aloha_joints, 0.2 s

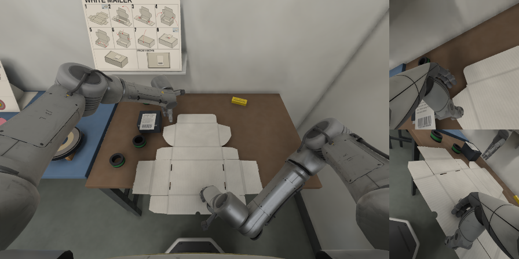R joints 57 32 -128 122 -3 -73 116, 319 -62 19, -15 -8 -98, 89 42 -17, 59, tips 12 13 134, 25 88 135, 6 89 135, -11 89 131. L joints 78 25 -110 60 81 -45 77, 757 130 96, -33 -10 -94, -91 -24 35, 59, tips 12 -13 134, 25 -88 135, 7 -89 135, -11 -90 132. Torso joints 887. Base. Head 0 52. Camera 134 0 779, 62 0 -79, 0 -100 0
[1.356, 0.438, -1.924, 1.052, 1.419, -0.790, 1.347, 0.57, 0.012, -0.013, 0.134, 0.025, -0.088, 0.135, 0.007, -0.089, 0.135, -0.011, -0.090, 0.132, 0.987, 0.561, -2.236, 2.134, -0.052, -1.268, 2.024, 0.57, 0.012, 0.013, 0.134, 0.025, 0.088, 0.135, 0.006, 0.089, 0.135, -0.011, 0.089, 0.131, 0.887, 0.000, 0.000, 0.000, 0.000, 0.899]

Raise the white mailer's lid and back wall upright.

[1.346, 0.433, -1.931, 1.048, 1.401, -0.780, 1.362, 0.57, 0.012, -0.013, 0.134, 0.025, -0.089, 0.136, 0.007, -0.089, 0.136, -0.011, -0.090, 0.132, 0.979, 0.559, -2.239, 2.112, -0.059, -1.249, 2.030, 0.57, 0.012, 0.013, 0.134, 0.025, 0.089, 0.135, 0.006, 0.088, 0.135, -0.011, 0.089, 0.131, 0.886, 0.000, 0.000, 0.000, -0.001, 0.899]
